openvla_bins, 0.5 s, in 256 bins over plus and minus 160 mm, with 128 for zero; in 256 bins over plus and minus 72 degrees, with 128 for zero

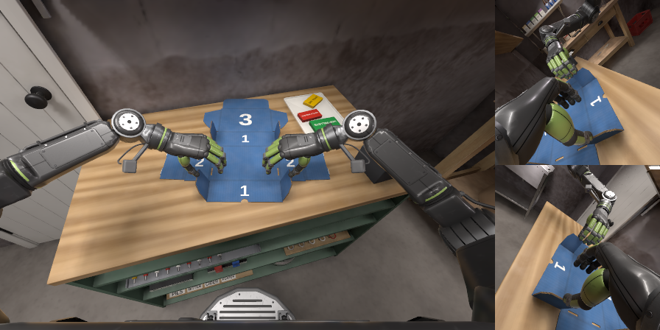R 89 17 576, -33 58 74, -94 -20 -26, 56, tips 15 8 124, 21 77 125, 4 80 125, -12 77 122, -28 79 109. L -105 15 577, 33 58 75, -94 21 25, 60, tips 14 -3 124, 21 -77 125, 4 -79 125, -12 -78 122, -28 -79 110. Base. Head 0 52. Camera 560, 0 -62 -78

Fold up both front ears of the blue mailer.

100 143 148 128 122 133 53 128 140 126 128 119 127 128 119 127 128 123 128 128 123 128 156 142 148 128 134 123 56 128 116 127 128 138 127 128 136 128 128 132 128 128 133 128 128 128 128 128 128
